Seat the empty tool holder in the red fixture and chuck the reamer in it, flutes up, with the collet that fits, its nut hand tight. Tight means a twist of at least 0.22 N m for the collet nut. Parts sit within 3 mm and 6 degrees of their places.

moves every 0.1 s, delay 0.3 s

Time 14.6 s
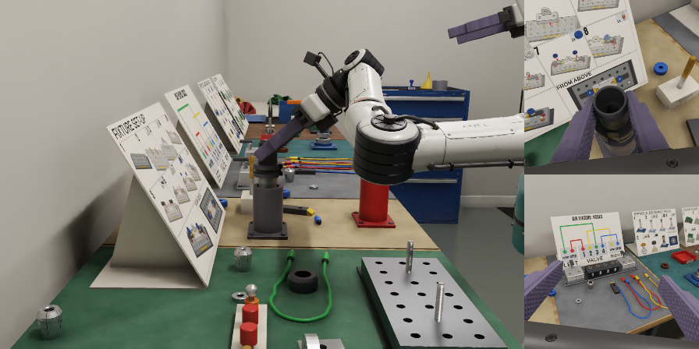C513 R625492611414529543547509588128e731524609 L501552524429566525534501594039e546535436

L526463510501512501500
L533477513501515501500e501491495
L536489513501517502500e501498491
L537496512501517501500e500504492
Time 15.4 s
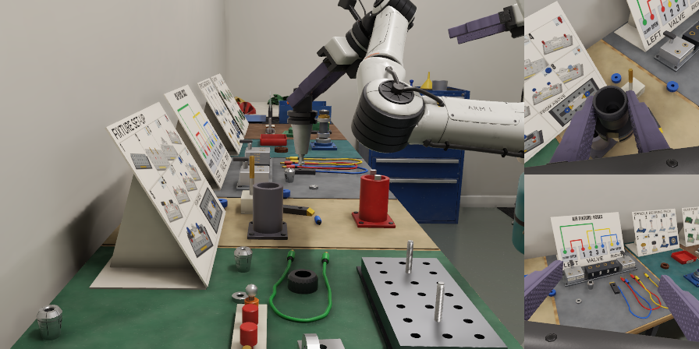C513 R625492611414529543547509588128e731524608 L522528531442565548563499577039e546524437

L538497512501518500500
L538496511501517501500
L539497512501517501500
L539497511501517500500
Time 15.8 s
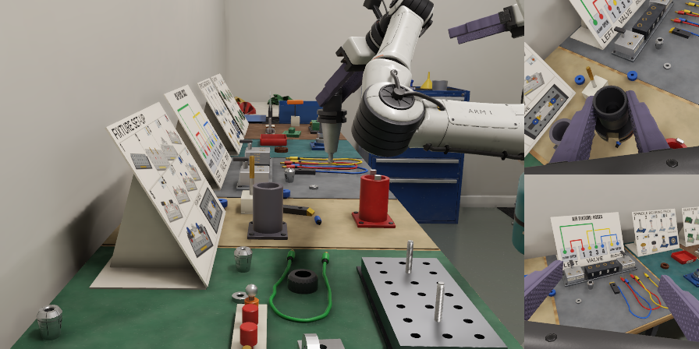C513 R626492611414529543547509588128e731524609 L538528538457565562582499557039e546525437

L538498510501517500500
L533504509500515500500
L527510507500512500500
L515513504501507500500
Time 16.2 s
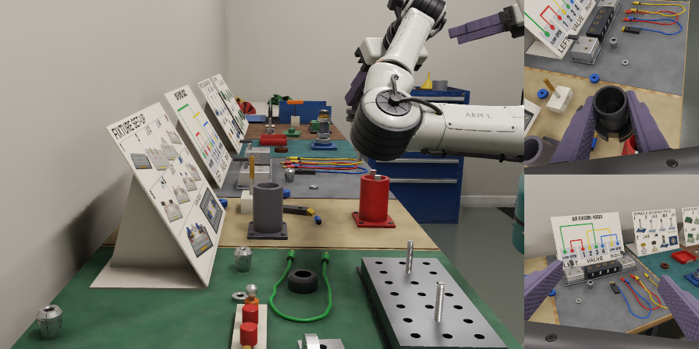C513 R626492611414529543547509588128e731524609 L555528543475565572594499534039e546527438

L504512500
L500506498
hold
hold
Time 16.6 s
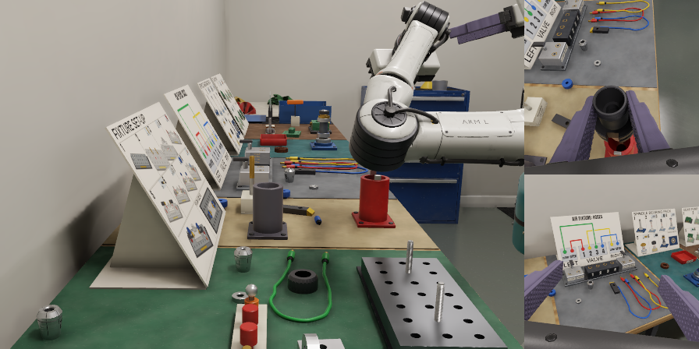C513 R626492611414529543547509588128e731524609 L565534546486565575598499519039e545531440

hold
hold
hold
L501496499501500501500
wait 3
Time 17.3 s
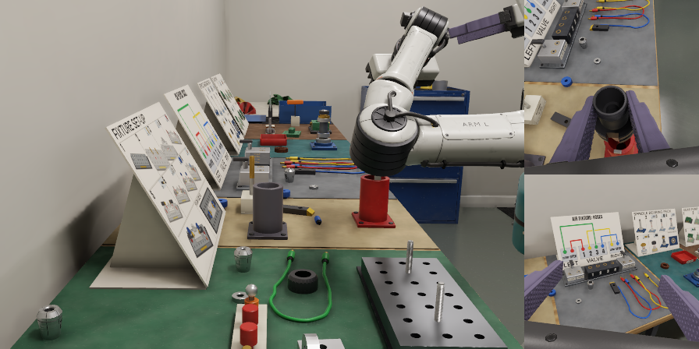C513 R626492611414529543547509588128e731524609 L565536546486565575598499519039e545533439

L500504500
L500513501500501500500
L500523500
L500528499
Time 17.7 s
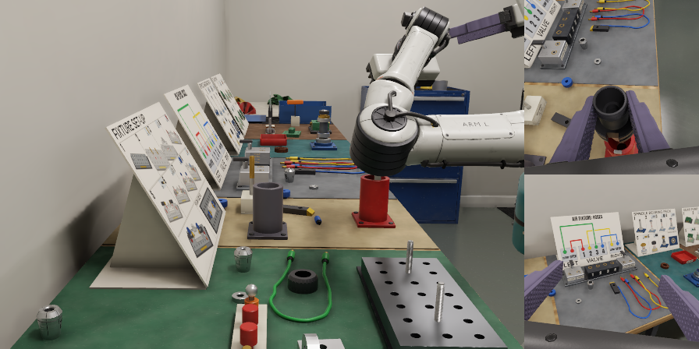C513 R626492611414529543547509588128e731524609 L565536546485565575598500519039e545533439

L502532498
L501530498
L501522499
L501513499
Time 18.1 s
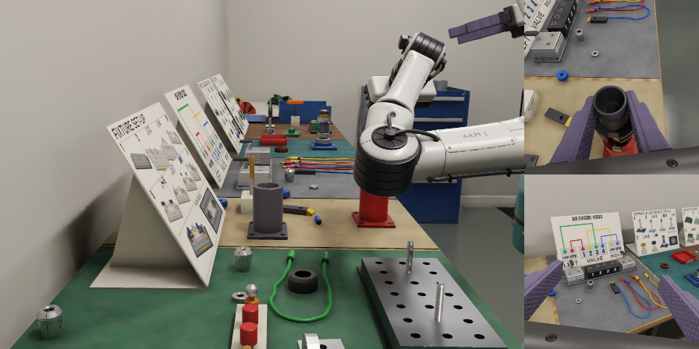C513 R626492611414529543547509588128e731524609 L564548546486565575598500518039e546540437

L502508499
L501506499
L501502498
L501498498
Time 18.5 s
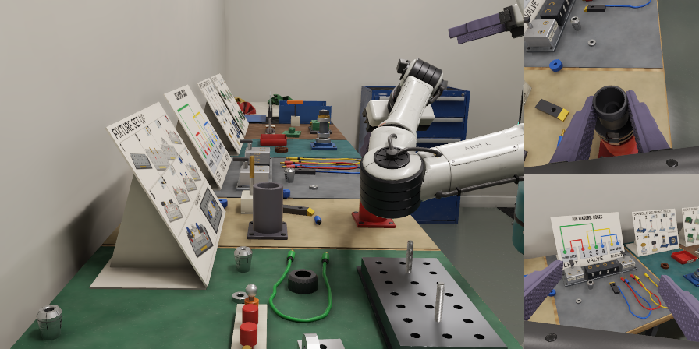C513 R626492611414529543547509588128e731524609 L564558546486565575598500518039e548547433

hold
hold
L500499500500500500529
hold
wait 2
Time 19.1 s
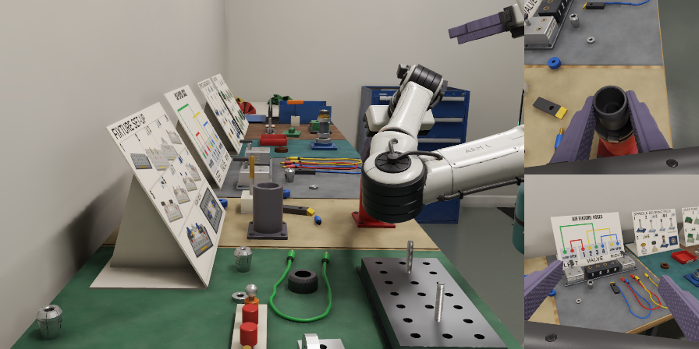C513 R626492611414529543547509588128e731524609 L564560546486565575598500518039e548548433

hold
L501503499
hold
hold
hold
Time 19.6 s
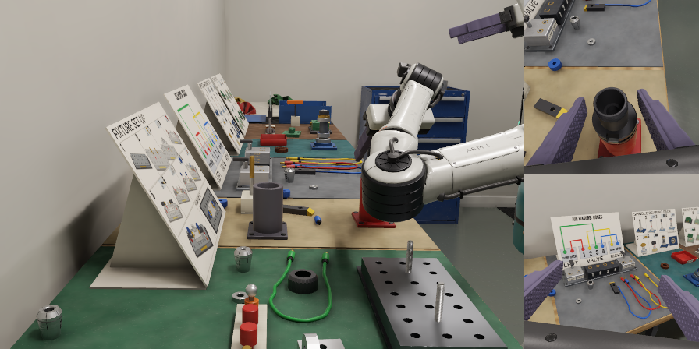C513 R626492611414529543547509588128e731524609 L564560546486565575598500518068e548548433

hold
hold
hold
L499501500
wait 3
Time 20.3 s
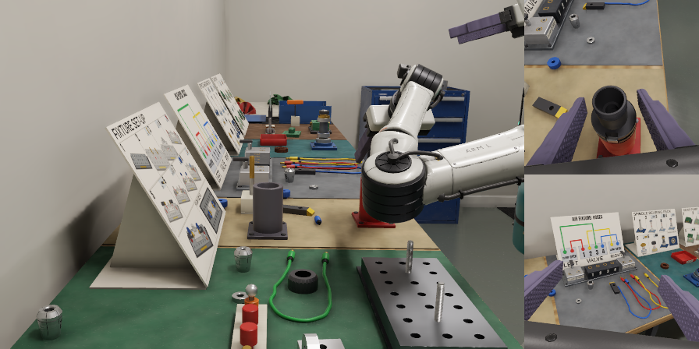C513 R626492611414529543547509588128e731524609 L565560546486565575598500518068e548548433

L501491498
L501481496
L500470493500499500500e496478501
L497463487500498500486
